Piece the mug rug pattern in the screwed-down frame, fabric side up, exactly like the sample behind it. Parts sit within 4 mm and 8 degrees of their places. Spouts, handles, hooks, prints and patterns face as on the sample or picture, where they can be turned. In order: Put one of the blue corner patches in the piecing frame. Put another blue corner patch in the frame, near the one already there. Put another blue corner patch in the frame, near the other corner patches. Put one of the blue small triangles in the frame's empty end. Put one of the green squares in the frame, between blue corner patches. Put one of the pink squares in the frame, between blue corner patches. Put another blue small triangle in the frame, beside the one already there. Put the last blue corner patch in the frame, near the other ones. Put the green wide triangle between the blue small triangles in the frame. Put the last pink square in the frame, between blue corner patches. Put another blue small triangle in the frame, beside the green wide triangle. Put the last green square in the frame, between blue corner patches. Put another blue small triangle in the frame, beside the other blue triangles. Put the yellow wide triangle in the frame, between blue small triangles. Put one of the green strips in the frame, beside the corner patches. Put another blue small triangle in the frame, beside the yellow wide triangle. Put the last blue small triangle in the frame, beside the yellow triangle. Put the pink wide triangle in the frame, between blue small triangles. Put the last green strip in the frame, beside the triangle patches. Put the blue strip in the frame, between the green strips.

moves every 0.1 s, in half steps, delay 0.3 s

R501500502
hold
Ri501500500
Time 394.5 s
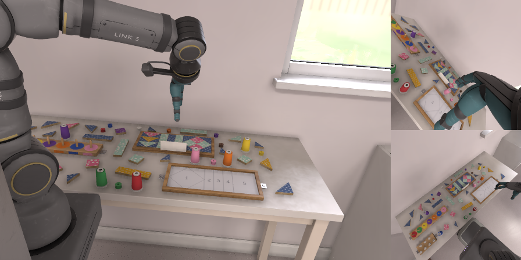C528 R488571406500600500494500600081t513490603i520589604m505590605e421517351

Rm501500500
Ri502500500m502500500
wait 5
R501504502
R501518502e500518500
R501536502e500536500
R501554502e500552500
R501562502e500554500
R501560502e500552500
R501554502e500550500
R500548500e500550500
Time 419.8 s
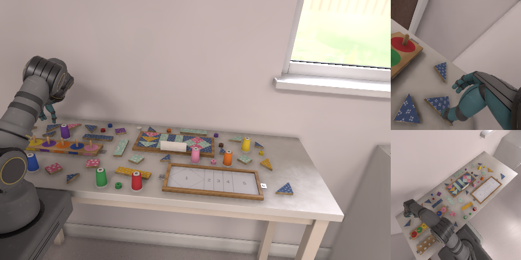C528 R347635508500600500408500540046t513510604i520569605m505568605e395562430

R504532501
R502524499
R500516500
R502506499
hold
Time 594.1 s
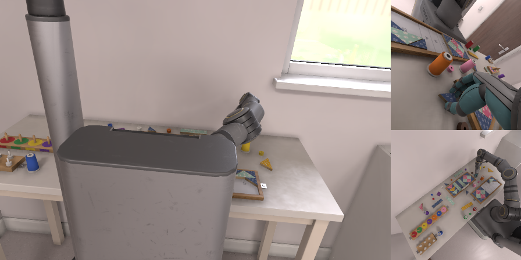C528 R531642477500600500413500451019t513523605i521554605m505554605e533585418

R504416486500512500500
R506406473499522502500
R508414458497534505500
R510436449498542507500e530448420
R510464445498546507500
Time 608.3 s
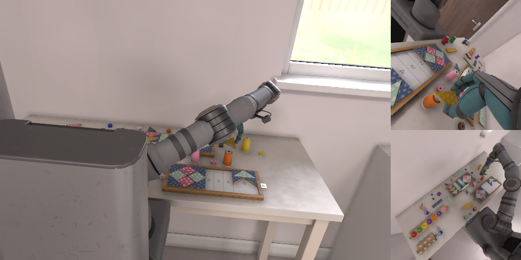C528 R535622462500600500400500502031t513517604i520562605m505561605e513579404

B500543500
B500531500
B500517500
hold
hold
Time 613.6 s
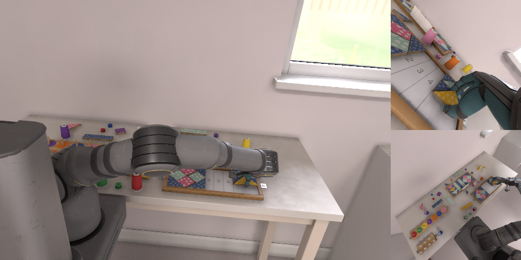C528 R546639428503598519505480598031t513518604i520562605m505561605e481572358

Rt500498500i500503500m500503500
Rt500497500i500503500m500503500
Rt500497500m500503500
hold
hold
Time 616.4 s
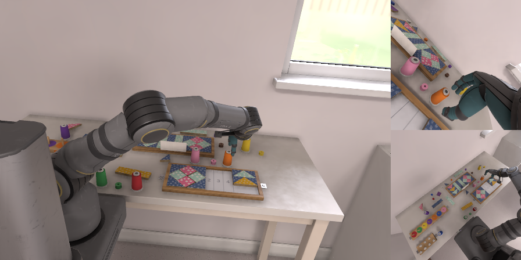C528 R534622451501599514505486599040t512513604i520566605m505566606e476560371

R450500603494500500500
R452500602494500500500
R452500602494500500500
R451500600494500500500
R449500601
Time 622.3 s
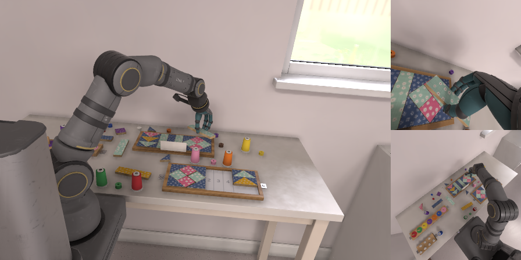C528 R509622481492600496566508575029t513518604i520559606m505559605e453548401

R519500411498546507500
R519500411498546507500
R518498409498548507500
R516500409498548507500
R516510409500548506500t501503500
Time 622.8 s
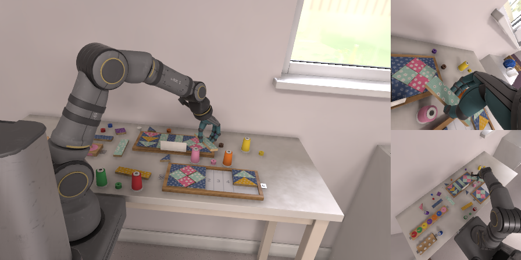C528 R513622459485599498589514544029t512518604i520559606m505559605e446543395

R517524411500546506500
R516546422500540506500
R513564438499532504500
R507564462
R504548484500508500500
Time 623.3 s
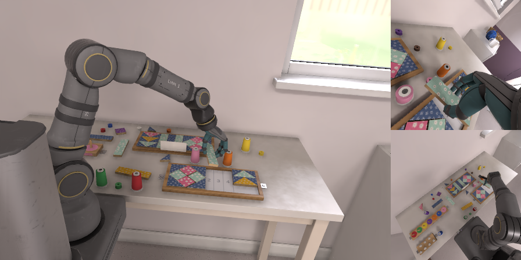C528 R517623441481598504597519513029t512518604i520559606m505559605e443541390

R501526498500502500500
hold
hold
hold
R500498500
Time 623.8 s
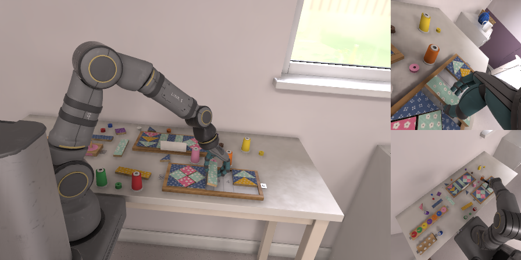C528 R519635431479598508598521495029t513518604i520559606m505559605e446542392

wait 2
R498500501502500499500
R498502501503500497500
R498504501505498496500
R501508502
R501514502
R501518502
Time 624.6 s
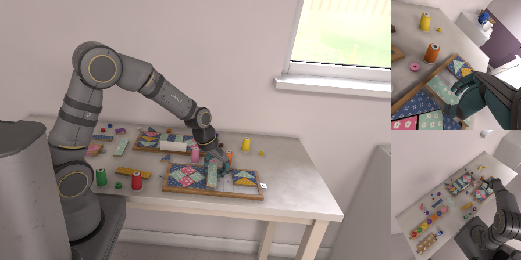C528 R518636431480598509598521495029t513518604i520559606m505559605e445542392

R498516501
R500510500
R499504498
R499502498498500501500
R500504500490500501500
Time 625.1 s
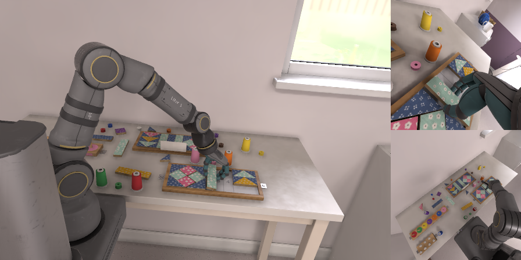C528 R518639431481598510598520497029t513518604i520559606m505559605e446542392

R501504504487500500500t500501500m500499500
Rt499500500i499500500m500499500
Rt500499500i500501500m500501500
Rt500498500i500502500m500502500
Rt500498500i500503500m500503500
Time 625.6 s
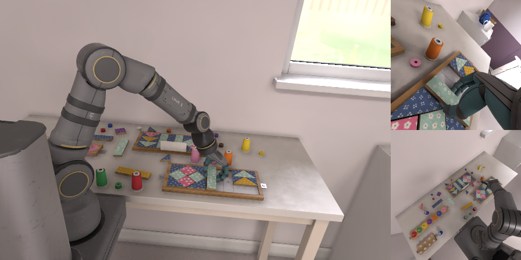C528 R518640431481598505598520495029t513517604i520559606m506559606e447543394

Rt500497500i500505500m500505500
Rt500499500
hold
hold
Ri500500499
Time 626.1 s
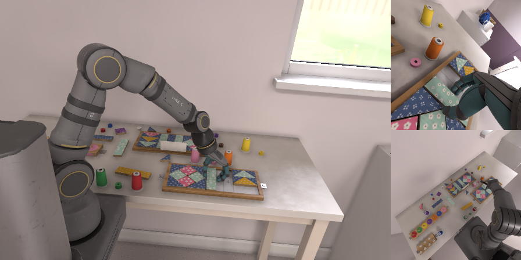C528 R519640431481598505598519495036t512515604i520563606m506563606e447543394

R498500501496500501500
R494500502494500502500m500499500
R490500503492500500500
R489500503
R488500502
R490500501
R492500500
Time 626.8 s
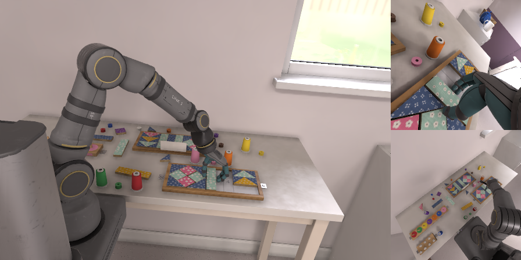C528 R518640431480598502598520495037t512515604i520565605m506564606e447543395

hold
hold
hold
R499498502
hold
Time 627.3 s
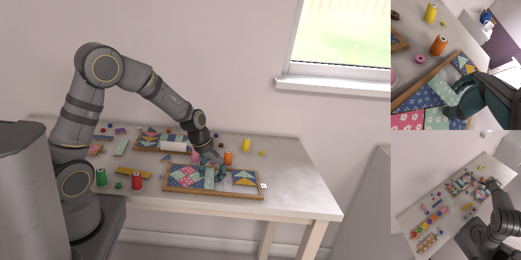C528 R516640431481598501598519495037t512515604i520565605m506564606e445543395

R501490502
R504478501
R504458501i500499500
R502442501
R490430516500496500500
R470424540499492498500
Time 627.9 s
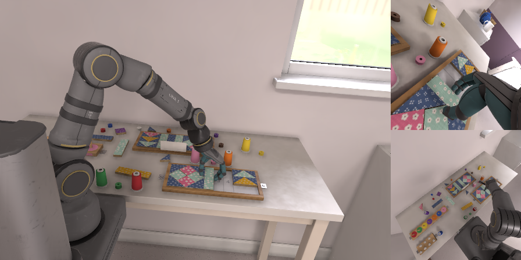C528 R516638431481598501598519495037t512515604i520565605m506564606e445542394

R448436570499484496500
R432460592500478494500
R423486605500476494500
R418498610500474494500
R417500613500474494500
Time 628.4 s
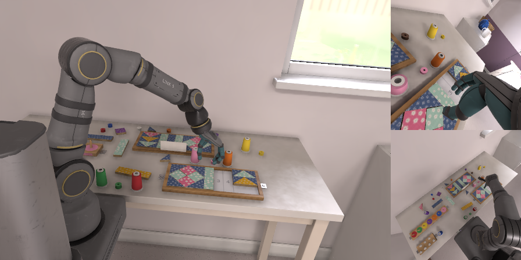C528 R512624437482598500598518499037t512515604i520564605m506564606e439540390

R418500610502474493500
R418500610502474493500
R418500610502474493500e501512537
R418500610502474493500
R418500610504474493500
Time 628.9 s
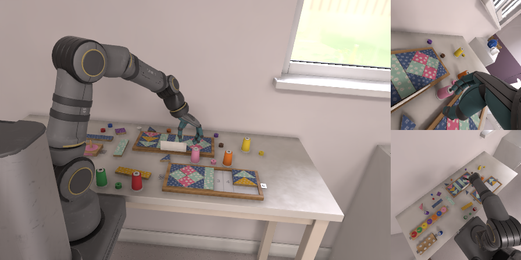C528 R494622460487599497598513518037t512515604i520564605m506564606e436540394

R418500608505474494500
R418500610505474494500
R418500608505474494500
R418500610504474493500
R421506605505476494500
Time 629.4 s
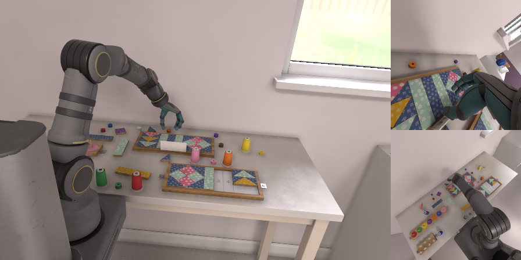C528 R476622484494600497593507537037t512515604i520564605m506564606e436544404

R427514597505478494500
R443534576505482496500
R464556548503488497500
R485566521
R496556507
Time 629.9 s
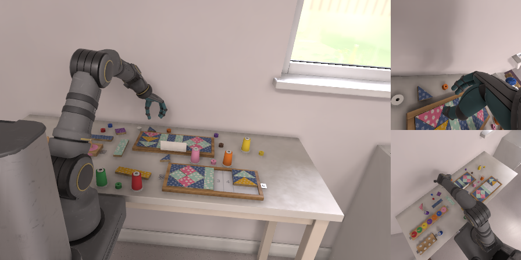C528 R459623508498600499584502554037t512515604i520564605m506564606e433552418

R500536500
hold
hold
R502500499
hold
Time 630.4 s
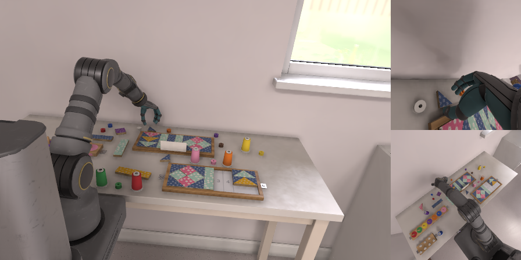C528 R454634514500600500581500558037t512515604i520564605m506564606e431558424

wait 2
R501512502500492500500
R501524502500486500500
R501534502500486500500
R500532500
R500524500
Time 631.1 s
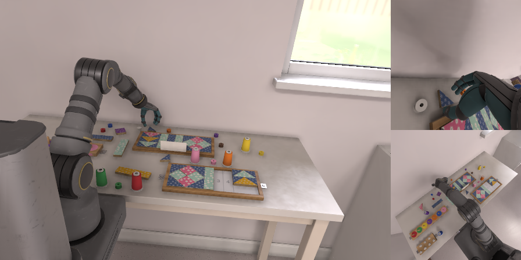C528 R454636514500600500580500560037t512515604i520564605m506564606e431558424

R500516500
hold
hold
hold
hold
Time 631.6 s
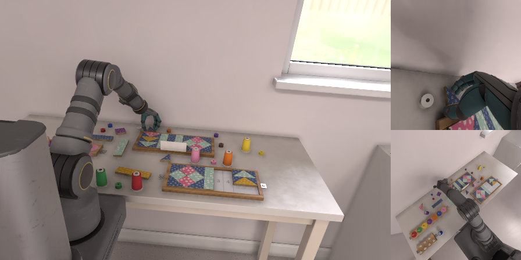C528 R454642515500600500577500564037t512515604i520564605m506564606e432560426

R502500499
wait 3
Rt500502500i500498500m500496499
Rt500505500i500496500m500494499
hold
Rt500504500i500496500m500495500
Rt500504500i500496500
hold
Rt500501500i500501500
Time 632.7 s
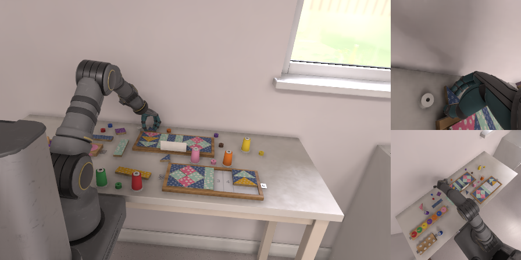C528 R454642515500600500577500564029t512518604i520561605m506559605e432560426

Rt500501500i500501500
Rm500499500
Ri500499500
Rt500502500m500500501
Ri500501500m500499500
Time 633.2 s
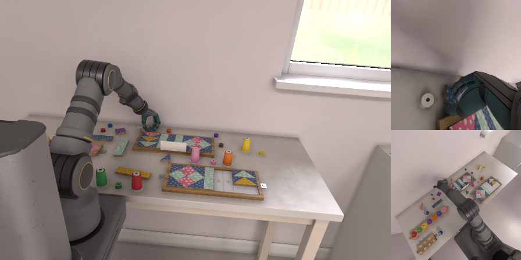C528 R454642515500600500577500564024t512521604i520559605m506556605e432560426

Ri500501500
Ri500499500
Ri500499500
Rt500498500i500501500m500503500
Rt500493500i500505500m500508500
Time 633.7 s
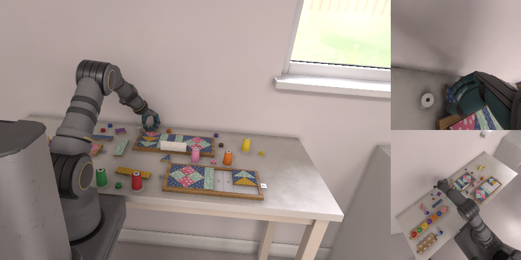C528 R454642515500600500577500564022t513523604i520559605m505555605e432560426

Rt500490500i500508500m500511500
hold
Rm500505500
hold
hold
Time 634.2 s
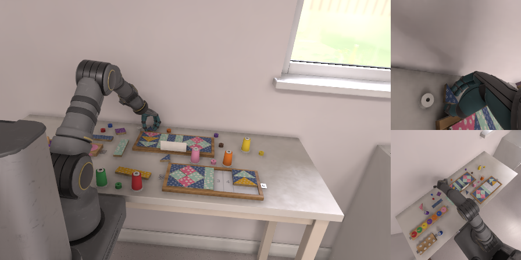C528 R454642515500600500577500564032t513517604i520563605m506561605e432560426

R500496500
R500486500
R500474500
R502464499
R502460499e511488486
R502470499
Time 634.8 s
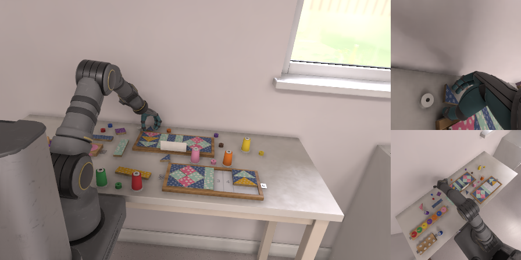C528 R454642515500600500577500564041t513513604i520566605m506566605e432560426

hold
hold
hold
R499496502500514500500
R495494504500530500500t500502500i500497500m500498500
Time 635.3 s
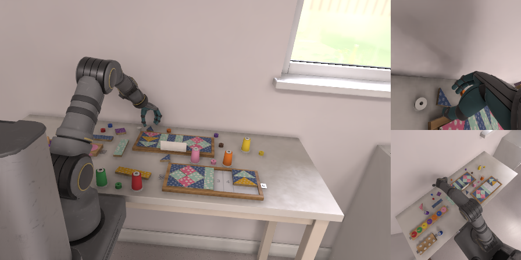C528 R454635514500600500577500564041t513513604i520566605m506566605e433558423

R493498504500542500500i500499500m500499500
R493504504500542500500i500498500m500498500
R497504503500530500500t500502500m500499500
hold
R500500500t500501500
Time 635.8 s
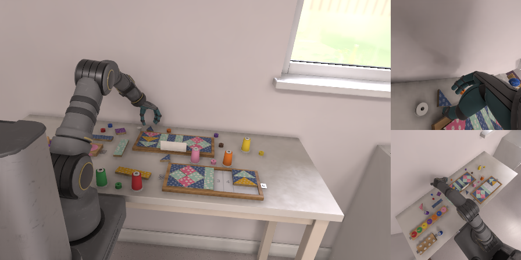C528 R453635515500600500587500549038t513514604i520565605m506565605e431560425

Rt500499500
Rt500499500
R500502500
R500512500
R500524500
R502532499
R502532501
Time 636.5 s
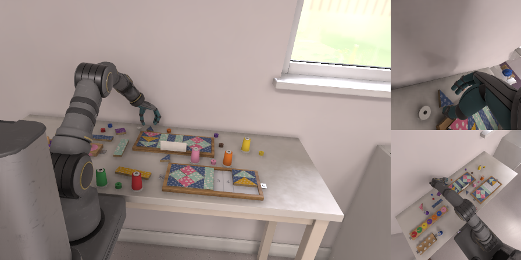C528 R453635515500600500591500541037t513515604i520564605m505564605e429563428

R502526501
R500516500
R500508500
hold
hold
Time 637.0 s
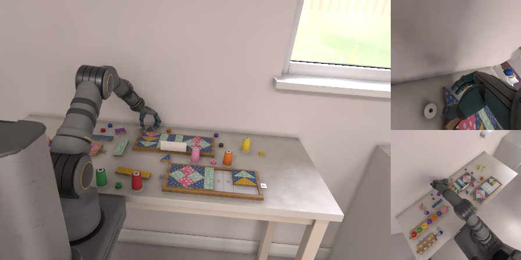C528 R453641515500600500591500541037t513515604i520564605m505564605e429565430

hold
R502498499
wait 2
Rt500505500i500496500m500495500
hold
Ri500496500m500495500
Rt500504500i500496500m500495500
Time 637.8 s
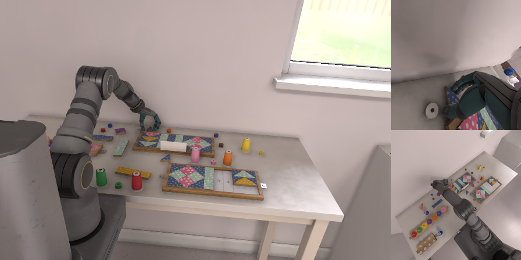C528 R453642516500600500591500541037t513515604i520564605m505564605e429565430

Rt500504500i500496500
Rt500501500i499500500m500499500
Ri500501500
hold
Rt500502500i500499500m500498500
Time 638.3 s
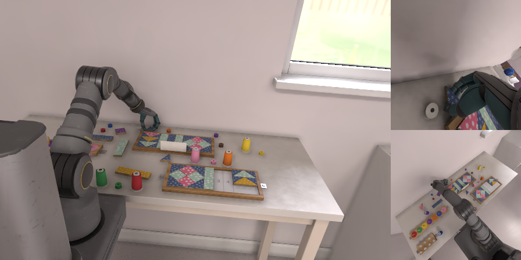C528 R453642516500600500591500541025t513520605i520558605m506558605e429565430

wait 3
R500474500t500502499m500499499
R501448498
R507416494500502500500
R516406483500506500500
R537414462500514500500
R556436437500524500500
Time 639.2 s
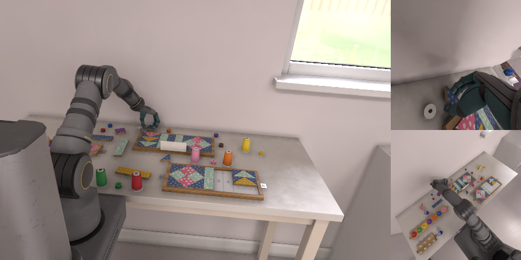C528 R453639516500600500591500541025t513520604i520558605m506557605e429564429

R572464420500530500500
R580484413498534501500
R582496411498534501500
R584500410498534501500
R584500410500534500500
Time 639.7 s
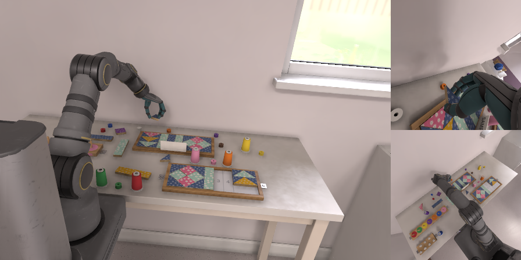C528 R459623508500600501595500532025t513520604i520558605m506558605e431554420

R584500410500534500500
R584500410499534498500
R582500411498534499500
R582500411498536501500
R582500411498536501500
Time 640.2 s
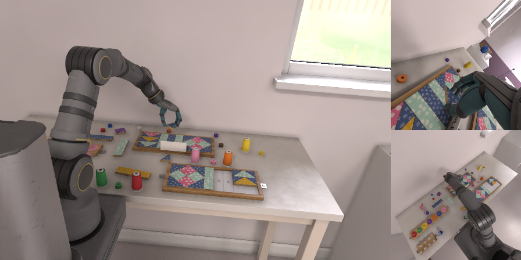C528 R479622486500600501600500504025t513520604i520558605m506558605e434548411

R584500410500534500500
R584498410500534500500
R584498410500534500500e526496482
R582500411498534501500
R582500411498534501500
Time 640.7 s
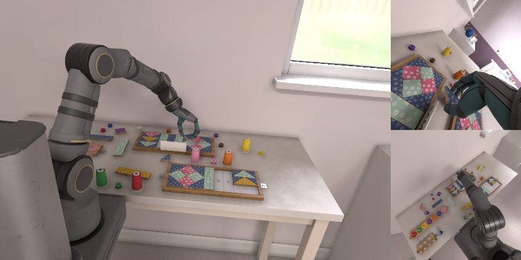C528 R496622468500600500598500480025t513520604i520558605m506558605e437545406

R582500411499534498500
R582500411499534498500
R582502411499534498500
R582516411500534500500
R580534413500534500500
